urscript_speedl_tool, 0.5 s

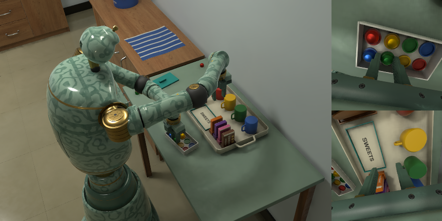R 140 1169 1353, 0 100 0, 91 0 41, 40. L -78 1289 1209, 0 100 0, 57 0 -82, 27. Base. Camera 2110, -7 67 74, 100 10 0

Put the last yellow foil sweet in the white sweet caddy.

speedl(in_tool([0.000, 0.000, 0.000, 0.00, 0.00, 0.00]), a=5) # right
rq_move(163) # right
speedl(in_tool([-0.002, 0.001, -0.041, 0.00, 0.00, 0.00]), a=5) # left
rq_move(193) # left
set_base([0.000, 0.000, 0.000])
